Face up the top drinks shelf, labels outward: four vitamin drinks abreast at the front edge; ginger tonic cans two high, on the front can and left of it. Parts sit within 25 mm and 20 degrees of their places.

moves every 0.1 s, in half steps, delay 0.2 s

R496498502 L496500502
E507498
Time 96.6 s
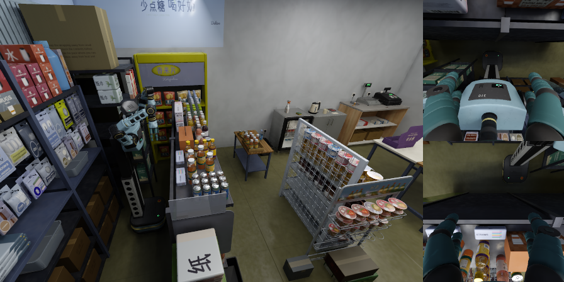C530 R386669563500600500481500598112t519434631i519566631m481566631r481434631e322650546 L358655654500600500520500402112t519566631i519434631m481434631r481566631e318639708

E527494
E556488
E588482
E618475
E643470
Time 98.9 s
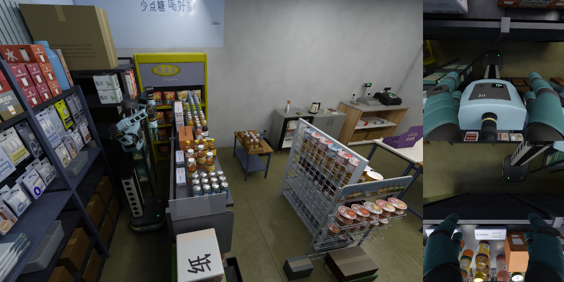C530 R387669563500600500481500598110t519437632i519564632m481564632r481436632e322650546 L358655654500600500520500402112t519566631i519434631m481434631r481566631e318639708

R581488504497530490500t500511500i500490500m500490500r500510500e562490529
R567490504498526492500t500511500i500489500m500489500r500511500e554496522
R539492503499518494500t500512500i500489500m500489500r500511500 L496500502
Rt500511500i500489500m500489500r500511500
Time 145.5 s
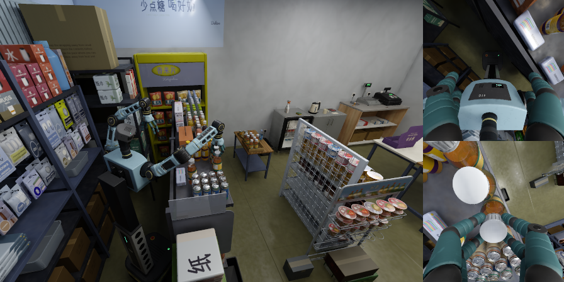C530 R512681518500600499597500475025t520479630i519521631m481521631r481479630e454660481 L379655561500600500587500450112t519566631i519434631m481434631r481566631e312638566

Rt499489500i500512500m500511500r500484500
Rt499495500i500506500m500505500r500493500
R494498497r500499500
hold
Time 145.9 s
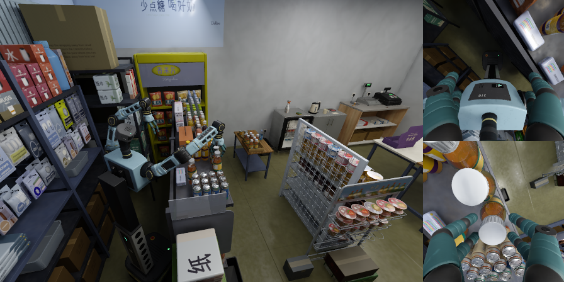C530 R512681519500600499597500476052t519466630i519534631m481534631r481465631e454660482 L380655562500600500587500451112t519566631i519434631m481434631r481566631e313638566

hold
hold
hold
hold
hold
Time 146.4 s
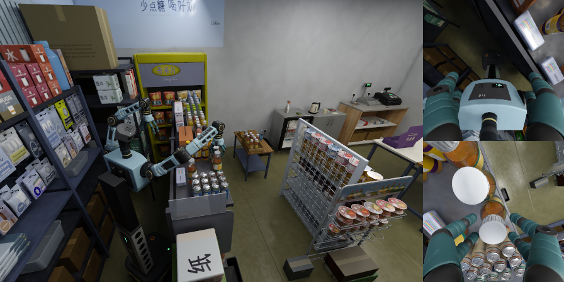C530 R512681518500600499597500476053t518466631i519534631m481534631r481465631e454660482 L379655561500600500587500450112t519566631i519434631m481434631r481566631e312638566

R494496497
R494486497500502498500
R492470497501502494500
R485450494503508490500
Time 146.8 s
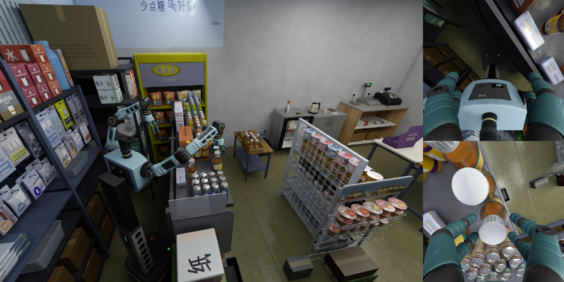C530 R512681518500600499597500476053t518466631i519534631m481534631r481465631e454660482 L379655562500600500587500450112t519566631i519434631m481434631r481566631e312638566

R472432486506518485500
R446428470511534481500
R417442456512550484500e452478396
R391464442512564490500e444490373
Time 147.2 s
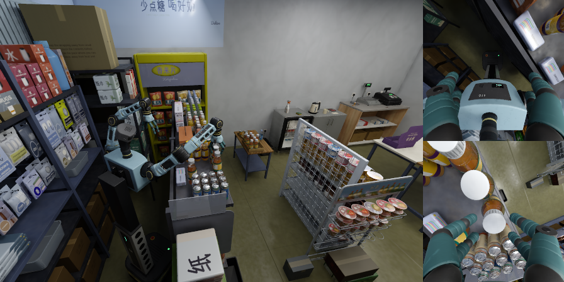C530 R510674518505600501595495470053t518466631i519534631m481534631r481465631e452658481 L380655562500600500587500450112t519566631i519434631m481434631r481566631e312638566

R372486433511570495500e444506371
R364502432510574501500e441518376
R364512434510574503500e435524388
R369516441512576504500e430524399
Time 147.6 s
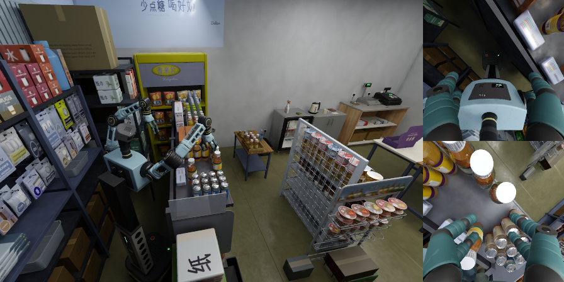C530 R494668509513599505580492440053t518466631i519534631m481534631r481465631e444655463 L379655561500600500587500450112t519566631i519434631m481434631r481566631e312638566

R377518444514578502500e426524410
R394518452514570502500
R417516462512558502500
R445510474508540501500
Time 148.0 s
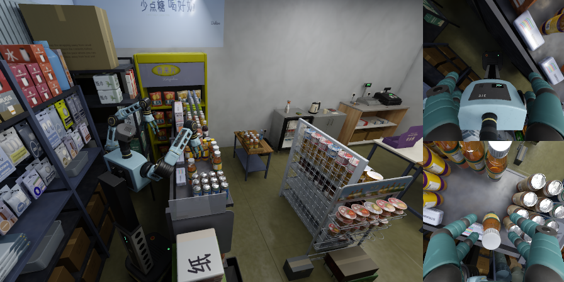C530 R474670499516599506548497412053t518466631i519534631m481534631r481465631e433659445 L379655562500600500587500450112t519566631i519434631m481434631r481566631e313638566

R470506486
hold
R496500499500502502500
hold
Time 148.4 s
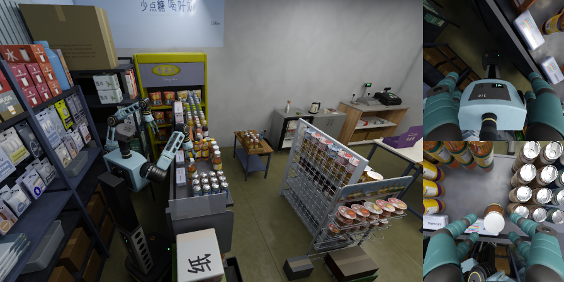C530 R466672495517598507528502404053t518466631i519534631m481534631r481465631e425662438 L379655561500600500587500450112t519566631i519434631m481434631r481566631e313638566

R496498501
R494500499t500505500i500495500m500495500r500505500
R494508499499500506500
R496520499498500512500i500495500m500495500r500505500
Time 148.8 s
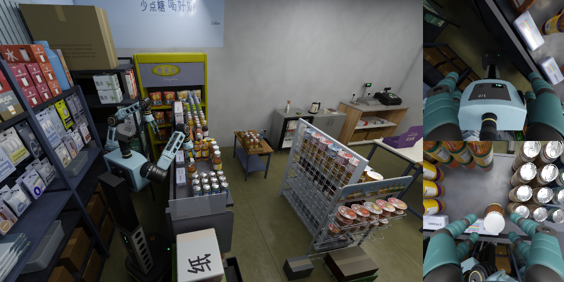C530 R466672495516598507528502404052t518466631i519534631m481534631r481466631e425662438 L379655562500600500587500450112t519566631i519434631m481434631r481566631e313638566

R498536500497500520500t500504500i500495500m500495500r500504500
R500548500499500524500t500504500i500495500m500495500r500505500
R500542500499500522500t500504500i500495500m500495500
R498530500498500516500t500504500i500495500m500495500r500504500
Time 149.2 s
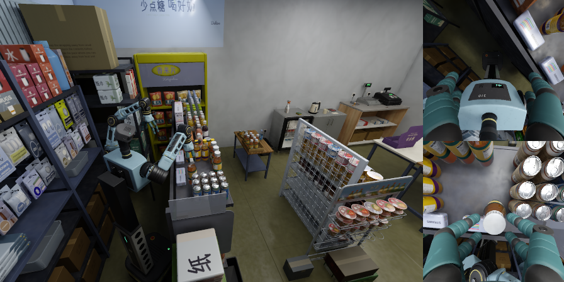C530 R466676495510599506527503404041t518472631i519528631m481528631r481471631e426663438 L379655561500600500587500450112t519566631i519434631m481434631r481566631e313638566

R496514499499500508500t500504500i500495500m500495500r500504500
Rt500504500i500495500m500499500r500504500
Rt500504500i500495500m500501500r500504500
Rt500504500i500500501r500504500
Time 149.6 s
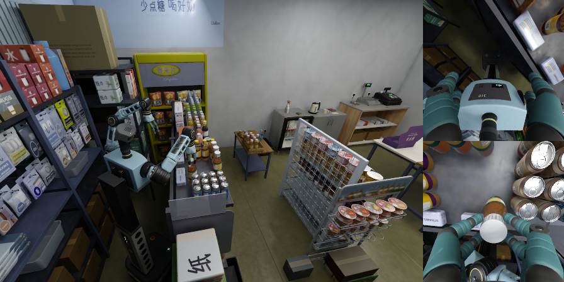C530 R466681495501600505527504404030t518477631i519523631m481523631r481476631e429665438 L380655561500600500587500450112t519566631i519434631m481434631r481566631e313638566

Rt500499500i500501500r500504500
Rt500504499i500490497m500490498r500507498
Rt500514495i500475490m500475491r500521491
Rt500518493i500470486m500470487r500527487
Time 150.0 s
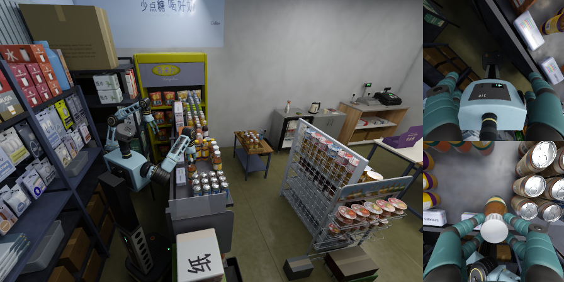C530 R466681495501600505527505404028t518479631i519523632m481525631r481479631e429665438 L379655561500600500587500450112t519566631i519434631m481434631r481566631e313638566

Ri500473488m500474489
hold
R496492499t500515494
R496486499m500475489
R496478499e495486507
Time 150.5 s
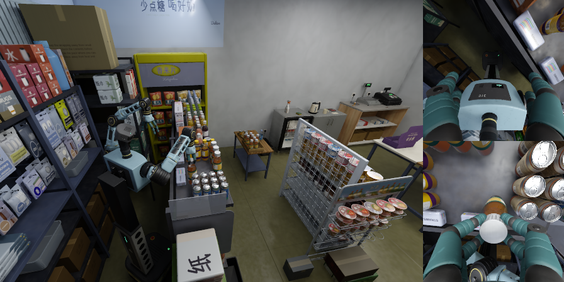C530 R466681495501600505527504404021t519482630i519519630m481520630r481481630e429665438 L379655561500600500587500450112t519566631i519434631m481434631r481566631e313638566

R494476499t499517493i500471486m500472487r500529486e491482509
R492480499t499519492i500467483m500469484r500532483
R492482499t499522490i500465480m500466481r500535480
R494488499
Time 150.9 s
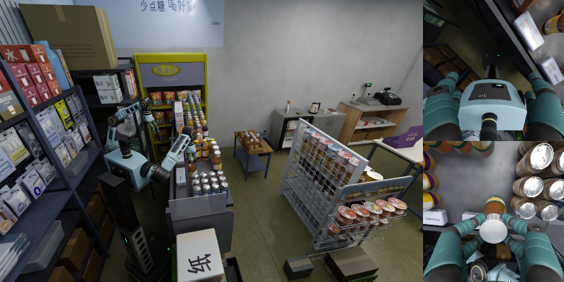C530 R466679495500600505527505404020t519482630i519518630m481519630r481481630e428663439 L380655562500600500587500450112t519566631i519434631m481434631r481566631e313638566

hold
L496500499
hold
hold
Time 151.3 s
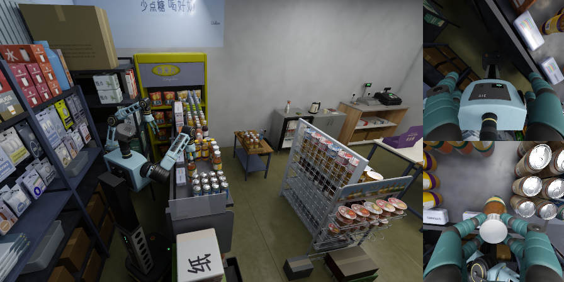C530 R466678495501600505527505404019t519483629i519518630m481519630r481481630e428662439 L379655561500600500587500450112t519566631i519434631m481434631r481566631e313638566

hold
hold
R510494499500514500500
R532494503500532500500
R566492505500562500500
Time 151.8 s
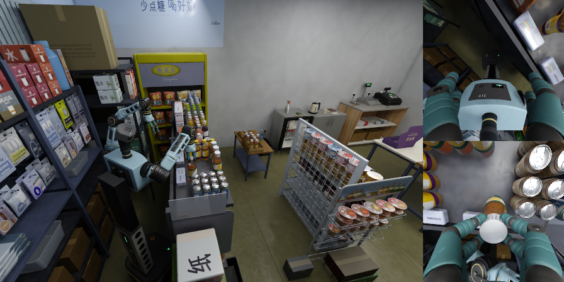C530 R466678495501600505527505404019t519483629i519518630m481519630r481481630e428662439 L379655562500600500587500450112t519566631i519434631m481434631r481566631e313638567

R596492510500586500500
R615492513500600498500
R628494512500604498500
R631496513500600498500
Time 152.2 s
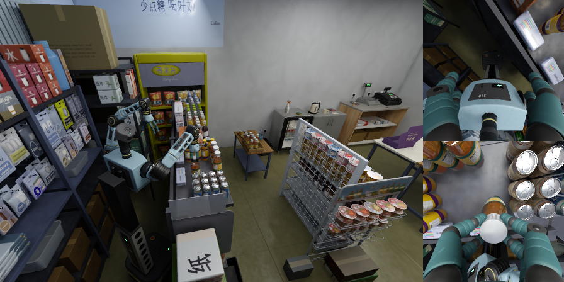C530 R474677496501600505501505400019t519483629i519518630m481519630r481481630e429658443 L379655561500600500587500450112t519566631i519434631m481434631r481566631e313638566

R632498511500594500500
R628500510500588500500
R618504509498578500500
R592510507498560498500
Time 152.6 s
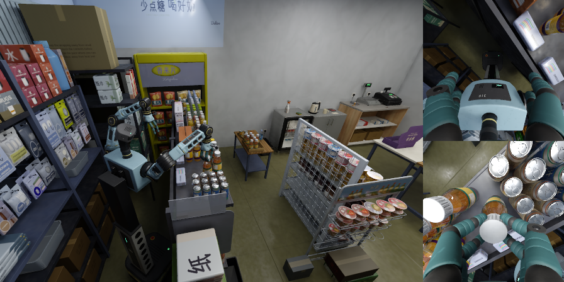C530 R496677498502600503448504415019t519483629i519518630m481519630r481481630e436652457 L380655562500600500587500450112t519566631i519434631m481434631r481566631e312638567

R562514505498540498500
R530512502501522496500
R508510499
hold
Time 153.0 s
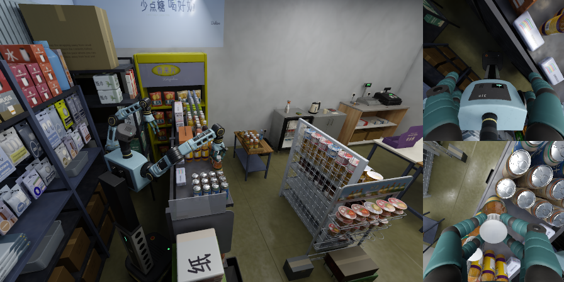C530 R514680500502600502420503440019t519483629i519518630m481519630r481481630e446654473 L380655562500600500587500450112t519566631i519434631m481434631r481566631e312638566

hold
hold
hold
hold
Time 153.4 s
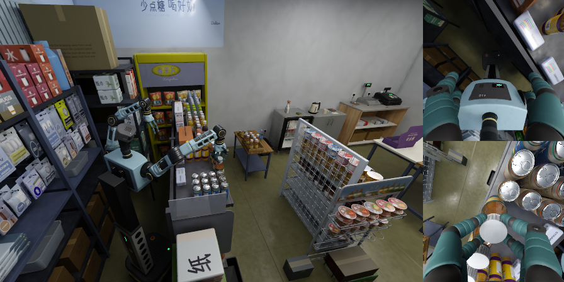C530 R515681500503600502418504443019t519483629i519518630m481519630r481481630e446654472 L379655561500600500587500450112t519566631i519434631m481434631r481566631e312638566

Rt499521490i501465480m501466481r501535480
hold
hold
R494500497500500500500t499512495i501479491m501480491r501521491 L488498502
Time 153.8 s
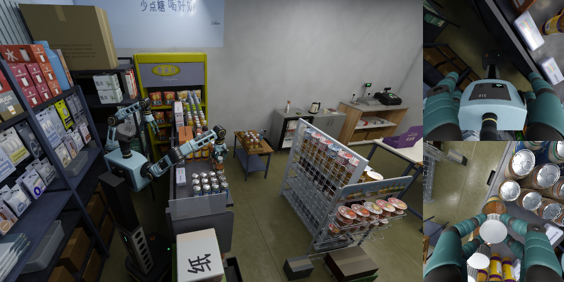C530 R515681500503600502418504443019t519483629i519518630m481519630r481481630e446654473 L380655562500600500587500451112t519566631i519434631m481434631r481566631e312638567

Rt500501500i500498500m500498500r500502500 L483498508502500498500
Rt500498500i500502500m500502500r500498500 L476498515503500496500
Rt500497500i500503500m500503500r500497500 L471498516503500494500
Rt500491501i500509500m500508500r500491500 L469498518503500494500
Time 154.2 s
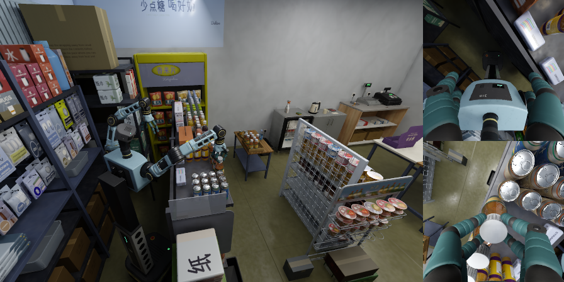C530 R515681500503600502418504442024t519481630i519520631m481521631r481479631e446654473 L378655563501600501587500451112t519566631i519434631m481434631r481566631e311638567

Rt500476501i500525500m500523500r500477500 L469496520503500494500
R496494497t499474501i500525500m500523500r500472499 L467496521505500495500
R494486499t499484500i500516500m500516500r500483500 L464496523
R491466505500498498500t500495500m500506500r500494500 L460496525505500495500
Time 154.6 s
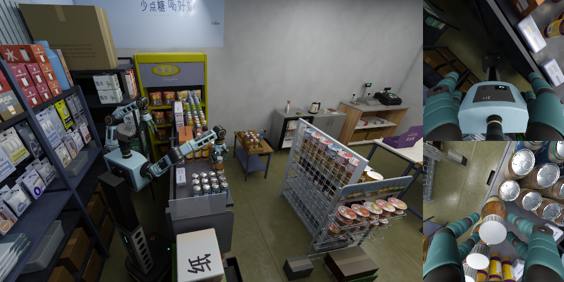C530 R515681500503600502418504442055t519464631i519535632m481535631r481465631e446654473 L374655566504600502587498450112t519566631i519434631m481434631r481566631e306638569

R482446512502494498500i500501500 L458496526505500495500
R456434526507488497500t500501500 L458496528505500495500
R426434540509484495500r500501500 L458496528505500495500e458504508
R390446545511486494500e446474438 L458496528505500495500e459504506
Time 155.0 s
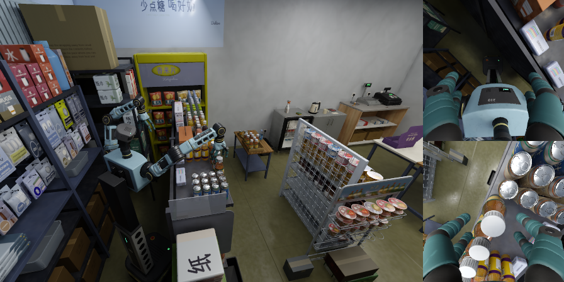C530 R514676501504600503419504441075t519454631i519545631m481545631r481454631e446653475 L369655570506600504587497450112t519566631i519434631m481434631r481566631e300638571

R364456545509490493500e444486415 L456496526505500493500
R346464542507494493500e452502410 L456496524505500493500
R340468544505496493500e457506423 L458496524e465514521
R340472546505496493500e466510439 L462496527505500495500e470518528
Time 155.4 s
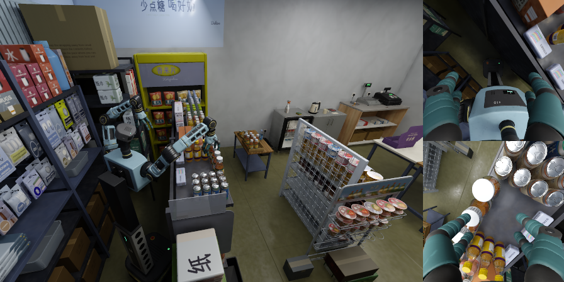C530 R498668509507599508424510436074t518455631i519545631m481545631r481455631e439649468 L363654575510599507587495450112t519566631i519434631m481434631r481566631e293639573

R342474548505496495500e468504455 L463498529505500495500
R342474548505496495500e477506466 L465498529505500495500
R340474548507496497500e479500479 L464498525503500494500
R340474544507496495500e485498490 L467498521503500494500
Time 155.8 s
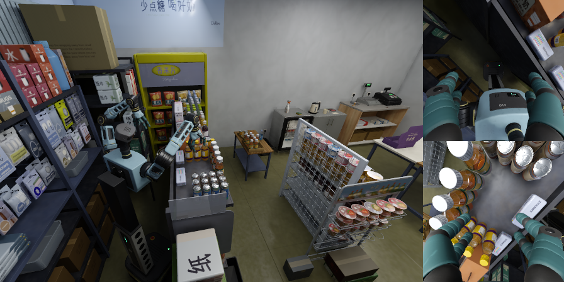C530 R473663516512599510426515435074t518455631i519545631m481545631r481455631e433650457 L357653579513599509586493450112t519566631i519434631m481434631r481566631e287642577

R345474540507496495500e486492500 L467496515
R370478532e493492507 L472496514503500496500
R404484524505496497500e493492509 L476498513
R443492514 L484498510502500498500
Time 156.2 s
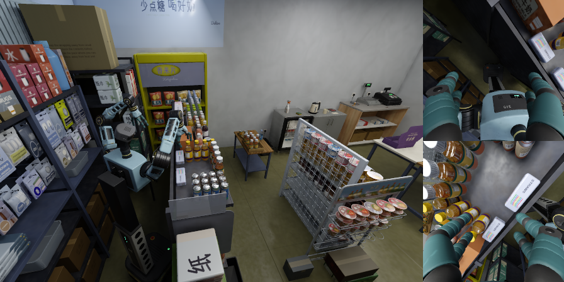C530 R446658524516598514428521434074t518455631i519545631m481545631r481455631e428649455 L352653583516598511586491450112t519566631i519434631m481434631r481566631e281644579

L493500505
hold
R496500497
hold
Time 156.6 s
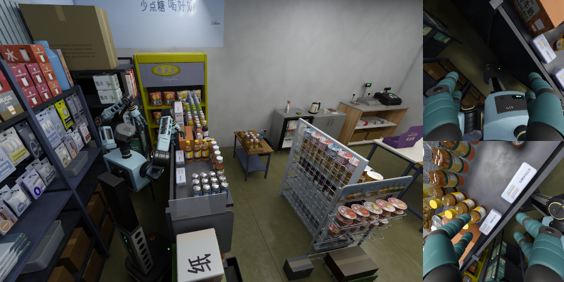C530 R439657526517597515429523433074t518455631i519545631m481545631r481455631e428648456 L350653585517598511586491450112t519566631i519434631m481434631r481566631e280645579

hold
hold
hold
L492498497
hold
